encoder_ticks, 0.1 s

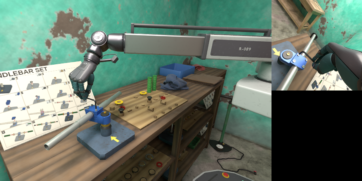R joints -56 91 286 32 -71 -71, 429 737 182, 10 5 -99, -50 87 -1, 0, tips 16 40 122, 25 56 121, 7 54 122, -8 29 64, -17 31 57. Torso joints 687. Base. Camera -169 892 433, 78 -52 -36, -55 -83 2
1411,3087,286,2408,1240,1241,0,16,40,122,25,56,121,7,54,122,-8,29,64,-17,31,57,687,0,0,2048

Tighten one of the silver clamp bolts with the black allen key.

1408,3087,274,2384,1274,1294,0,17,56,115,23,50,120,5,46,118,-8,29,64,-16,31,58,687,0,0,2048
